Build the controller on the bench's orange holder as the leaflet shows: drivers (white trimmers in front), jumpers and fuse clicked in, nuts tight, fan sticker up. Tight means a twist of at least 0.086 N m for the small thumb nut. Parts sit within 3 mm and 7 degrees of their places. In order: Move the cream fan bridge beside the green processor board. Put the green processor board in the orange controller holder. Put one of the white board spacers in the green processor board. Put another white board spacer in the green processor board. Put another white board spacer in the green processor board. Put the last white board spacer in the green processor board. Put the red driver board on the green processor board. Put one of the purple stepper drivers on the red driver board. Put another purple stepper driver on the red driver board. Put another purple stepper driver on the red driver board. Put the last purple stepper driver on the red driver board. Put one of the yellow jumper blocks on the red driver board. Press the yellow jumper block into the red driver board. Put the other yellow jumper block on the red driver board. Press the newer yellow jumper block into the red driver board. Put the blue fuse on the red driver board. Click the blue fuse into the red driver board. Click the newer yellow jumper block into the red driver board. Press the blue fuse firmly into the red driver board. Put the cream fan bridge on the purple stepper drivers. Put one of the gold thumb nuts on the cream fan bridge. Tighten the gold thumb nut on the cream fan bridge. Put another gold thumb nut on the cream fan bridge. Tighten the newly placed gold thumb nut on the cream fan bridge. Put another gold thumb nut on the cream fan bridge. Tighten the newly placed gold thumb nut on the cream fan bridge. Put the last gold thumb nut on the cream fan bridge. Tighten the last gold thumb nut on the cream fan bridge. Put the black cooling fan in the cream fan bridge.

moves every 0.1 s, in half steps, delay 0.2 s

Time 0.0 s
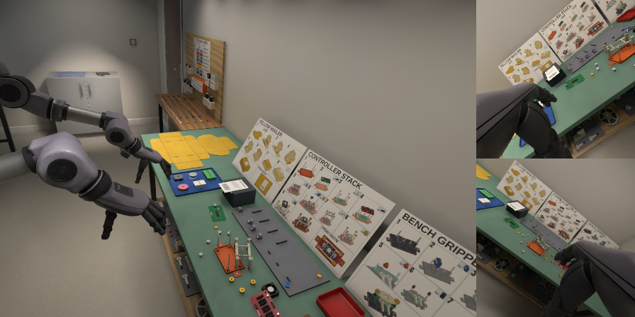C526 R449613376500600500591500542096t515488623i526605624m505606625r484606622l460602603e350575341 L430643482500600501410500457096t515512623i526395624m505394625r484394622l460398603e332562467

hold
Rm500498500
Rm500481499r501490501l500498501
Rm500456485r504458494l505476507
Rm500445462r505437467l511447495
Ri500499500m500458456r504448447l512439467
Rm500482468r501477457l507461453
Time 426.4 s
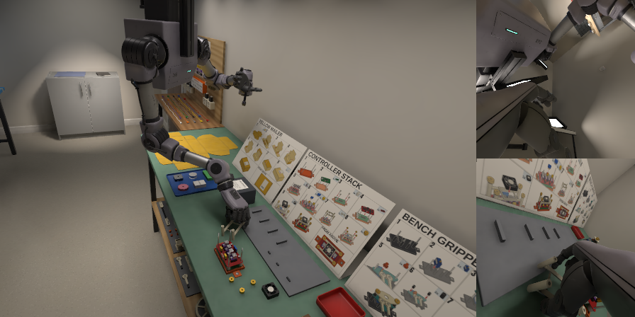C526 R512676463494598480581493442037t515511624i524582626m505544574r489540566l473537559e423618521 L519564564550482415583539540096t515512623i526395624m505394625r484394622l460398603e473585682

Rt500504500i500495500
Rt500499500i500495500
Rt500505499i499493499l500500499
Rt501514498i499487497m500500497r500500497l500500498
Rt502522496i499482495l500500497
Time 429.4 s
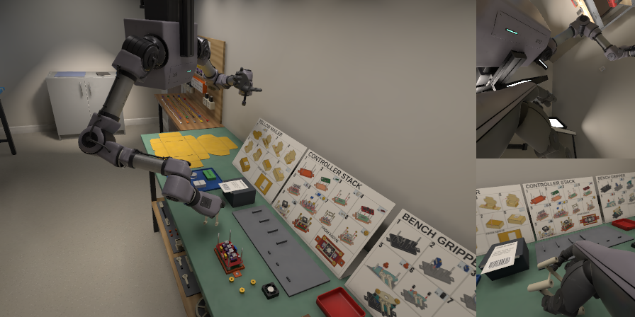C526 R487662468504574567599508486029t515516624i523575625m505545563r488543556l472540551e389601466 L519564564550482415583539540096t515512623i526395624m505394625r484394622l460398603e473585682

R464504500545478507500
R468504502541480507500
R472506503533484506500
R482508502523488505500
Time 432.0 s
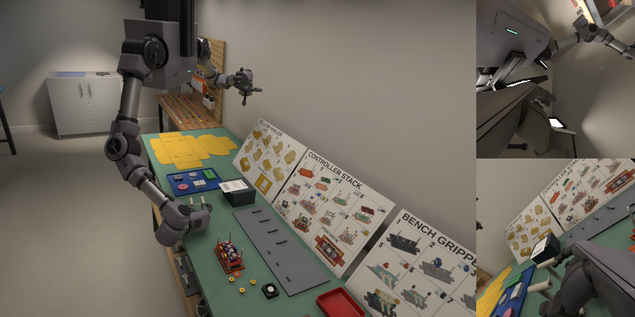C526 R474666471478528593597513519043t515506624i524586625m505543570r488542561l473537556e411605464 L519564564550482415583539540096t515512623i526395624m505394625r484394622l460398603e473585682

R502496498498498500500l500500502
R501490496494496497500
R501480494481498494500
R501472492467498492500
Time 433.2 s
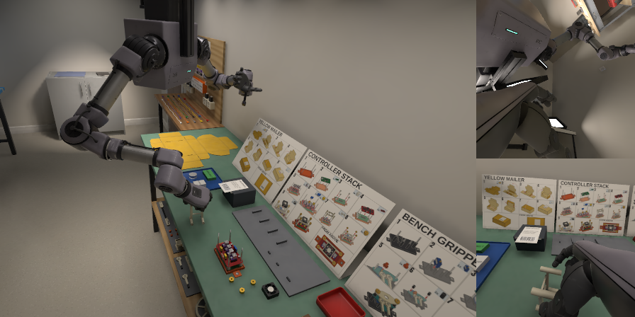C526 R474658468488590543599506515044t515506624i524586625m505543574r489540566l473538559e381592459 L519564564550482415583539540096t515512623i526395624m505394625r484394622l460398603e473585682

R496502517431500480500
R494506519429500480500
R493510521431502482500
R491514521438502485500
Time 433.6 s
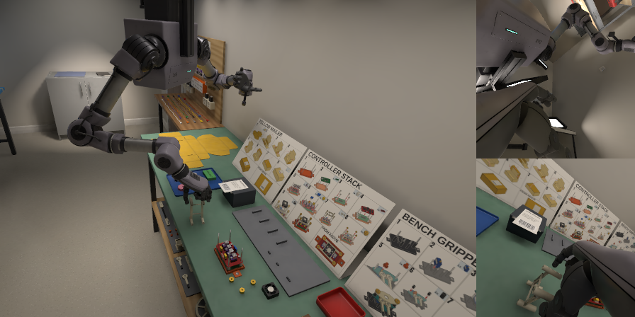C526 R474657469504600494599497515044t515506624i524586625m505543574r489540566l473538559e372601483 L519564564550482415583539540096t515512623i526395624m505394625r484394622l460398603e473585682

R492514519446500488500
R496514515457500491500
R497510510471500493500
R499506506483500496500
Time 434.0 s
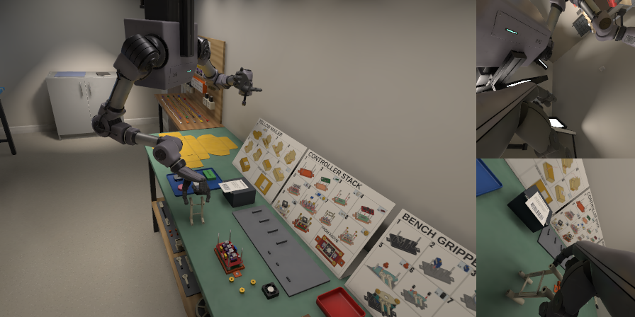C526 R473658472514587453598493516044t515506624i524586625m505543574r489540566l473538559e373606524 L519564564550482415583539540096t515512623i526395624m505394625r484394622l460398603e473585682

R498504502492500499500
hold
hold
R500502500500500500500
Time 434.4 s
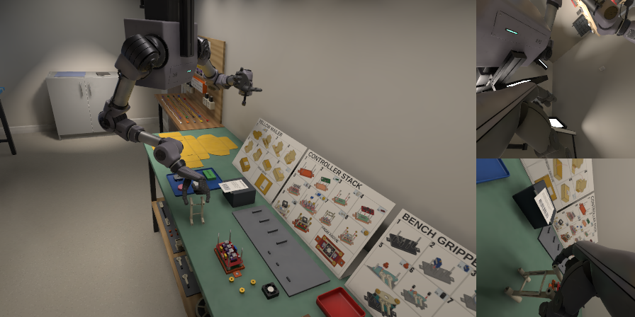C526 R473659473516581444598492517044t515506624i524586625m505543574r489540566l473538559e375604535 L519564564550482415583539540096t515512623i526395624m505394625r484394622l460398603e473585682

hold
Rt500501500i500498500
R500502500t500505500i500495500
R500506502
R500508502t500500501i500499500
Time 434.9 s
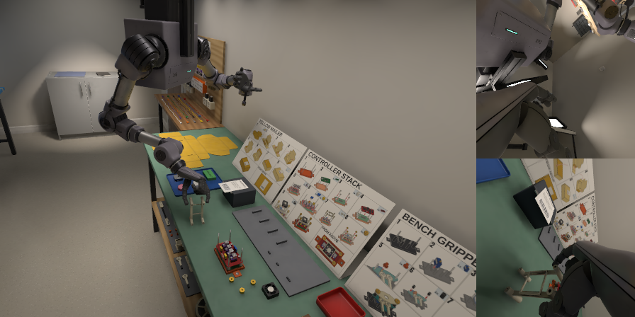C526 R473660473516581444598492517043t515506624i524585625m505543574r489540566l473538559e375605535 L519564564550482415583539540096t515512623i526395624m505394625r484394622l460398603e473585682

R500506500500502498500t500505500i499494500
Rt500499500i500499500
R498500500i500497500
Rt500499500i500502500
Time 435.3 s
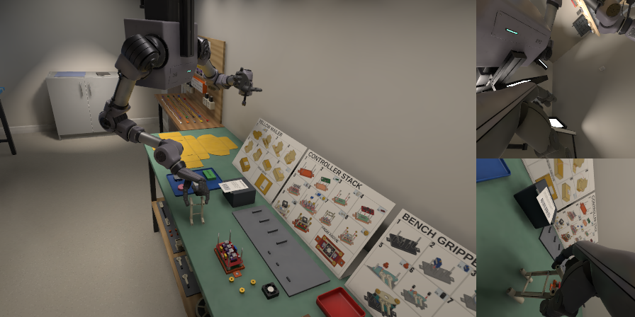C526 R473661473516581444598491516036t515511625i523580626m505543574r489540566l473538559e375605535 L519564564550482415583539540096t515512623i526395624m505394625r484394622l460398603e473585682

Rt500503500i500496500
Rt500505500i500495500
Rt500505500
Rt500504500i500495500
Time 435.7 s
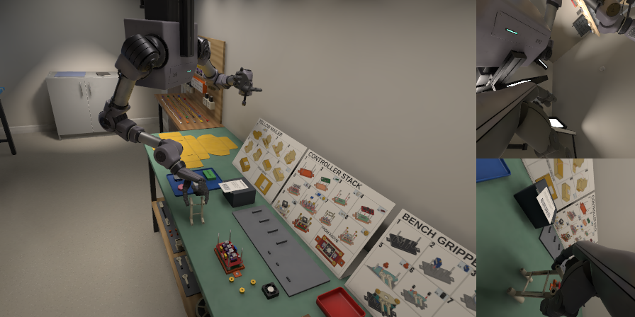C526 R473661473516581443598491516034t515511624i523578626m505543574r489540566l473538559e375604535 L519564564550482415583539540096t515512623i526395624m505394625r484394622l460398603e473585682

Rt500504500
Rt501512499i499488498m500500498r500501498l500500498
Rt502519497i499482496m500500497r500500497
Rt502520497i499481495m500500497l500500497
Rt502522496i498479494m500500497r500500497
Rm500500497r500500497l500500498
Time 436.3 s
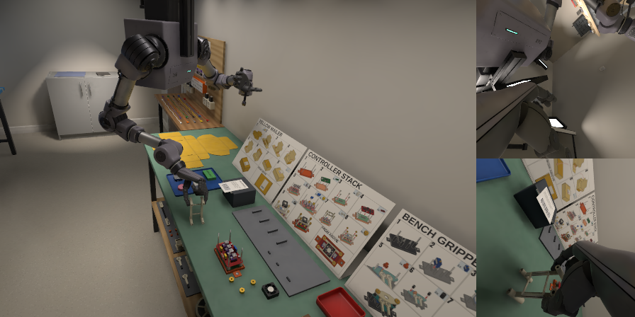C526 R473661473516581443598491516030t515514624i523575626m505543572r489540564l473538558e375604535 L519564564550482415583539540096t515512623i526395624m505394625r484394622l460398603e473585682

Ri498479495m500500497l500500498
Rt504522496m500500497r500501497l500500498
hold
R500498498502500502500m500500497r500501497l500501498
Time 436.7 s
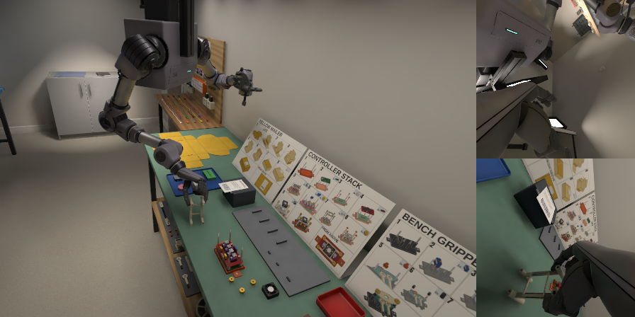C526 R473661473516581443598491516029t513515624i523574625m505543568r489540560l473538555e375604535 L519564564550482415583539540096t515512623i526395624m505394625r484394622l460398603e473585682

R501496494506500503500
R504492487512500503500
R506488481521500506500t504521496m500501498r500501499l500501498
R508488471531500508500
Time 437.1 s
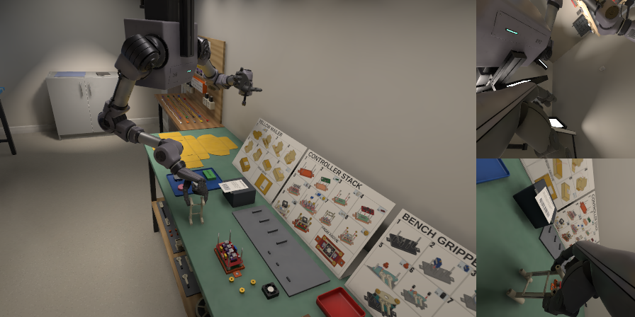C526 R473661472515583446598492516029t514515624i523574626m505544565r488541557l473538553e375605533 L519564564550482415583539540096t515512623i526395624m505394625r484394622l460398603e473585682

R511490460542500511500
R512496452550500512500
R514500450554500514500
R514506448559500517500
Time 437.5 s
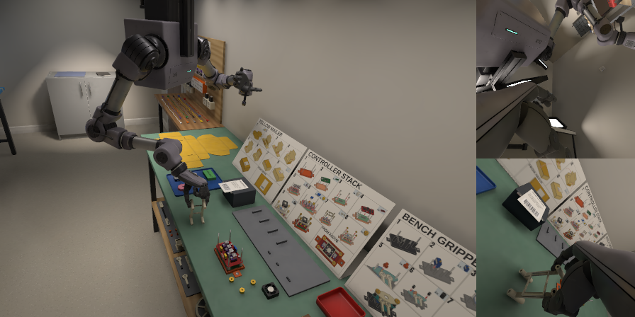C526 R475659466510595469599495514029t514515624i523575626m505545563r488542556l472539551e373607511 L519564564550482415583539540096t515512623i526395624m505394625r484394622l460398603e473585682

R515512446559500517500
R514518448558500515500
R512522452558502515500
R512528452558502515500
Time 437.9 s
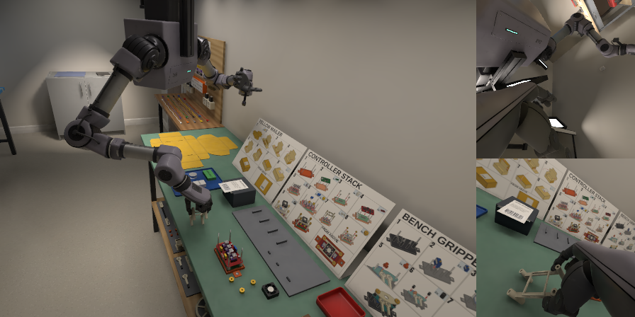C526 R477661457497599510599501513029t514515624i523575626m505545563r488542556l472539551e377598471 L519564563550482415583539540096t515512623i526395624m505394625r484394622l460398603e473585682

R513534454558502515500
R512536464556502513500
R511536472552500512500
R509534479544500511500t505521496r500501499l500501500
